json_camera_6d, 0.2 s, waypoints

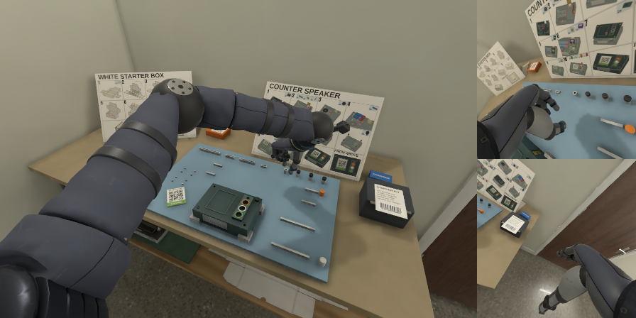R 500 121 248, 0 80 60, 54 -51 67, 96, tips 15 -12 123, 21 106 124, 4 106 125, -13 107 122, -28 104 102. L 156 23 711, 0 80 60, 34 56 -76, 13, tips 15 -27 125, 15 -66 125, 6 -43 74, -10 -40 66, -22 -39 60. Base. Head 33 37. Camera 558, 0 -80 -60
{"right": {"position": [0.500, 0.121, 0.248], "rotation": [-0.839, -0.327, 0.435, 0.544, -0.505, 0.670], "gripper": 0.096, "thumb": [0.015, -0.012, 0.123], "index": [0.021, 0.106, 0.124], "middle": [0.004, 0.106, 0.125], "ring": [-0.013, 0.107, 0.122], "little": [-0.028, 0.104, 0.102]}, "left": {"position": [0.156, 0.023, 0.711], "rotation": [0.941, -0.198, 0.274, 0.338, 0.562, -0.755], "gripper": 0.013, "thumb": [0.015, -0.027, 0.125], "index": [0.015, -0.066, 0.125], "middle": [0.006, -0.043, 0.074], "ring": [-0.010, -0.040, 0.066], "little": [-0.022, -0.039, 0.060]}, "base": [0.000, 0.000, 0.000], "head": [0.575, 0.645]}

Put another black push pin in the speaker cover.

{"right": {"position": [0.500, 0.121, 0.248], "rotation": [-0.839, -0.327, 0.435, 0.544, -0.505, 0.670], "gripper": 0.096, "thumb": [0.015, -0.012, 0.123], "index": [0.021, 0.106, 0.124], "middle": [0.004, 0.106, 0.125], "ring": [-0.013, 0.107, 0.122], "little": [-0.028, 0.104, 0.102]}, "left": {"position": [0.185, 0.010, 0.743], "rotation": [0.951, -0.186, 0.246, 0.308, 0.573, -0.760], "gripper": 0.013, "thumb": [0.015, -0.028, 0.125], "index": [0.015, -0.067, 0.126], "middle": [0.006, -0.043, 0.074], "ring": [-0.010, -0.041, 0.065], "little": [-0.021, -0.039, 0.060]}, "base": [0.000, 0.000, 0.000], "head": [0.573, 0.645]}
